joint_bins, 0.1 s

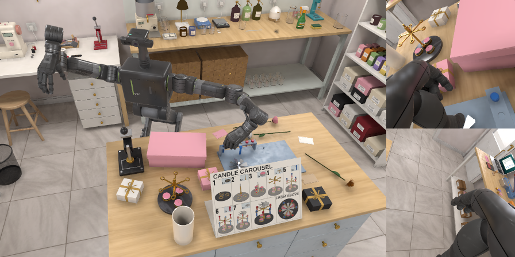R joints 132 38 -71 72 -95 109 -146, 480 -247 454, 0 0 -100, 100 0 0, 96, tips 15 -12 123, 21 106 124, 4 106 125, -13 107 122, -28 104 102. L joints 106 84 -87 61 122 -98 -64, 375 577 140, -10 -9 -99, -63 78 0, 27, tips 15 -18 125, 15 -75 125, 7 -44 74, -10 -40 66, -22 -39 59. Torso joints 270. Base. Camera 1431 575 1186, -73 -14 -67, -21 98 2

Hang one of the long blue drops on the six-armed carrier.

128 128 128 128 128 128 128 255 128 128 128 128 128 128 128 128 128 128 128 128 128 128 128 125 130 128 120 127 119 111 71 128 128 128 128 128 128 128 128 128 128 128 128 128 128 128 128 128 128 128
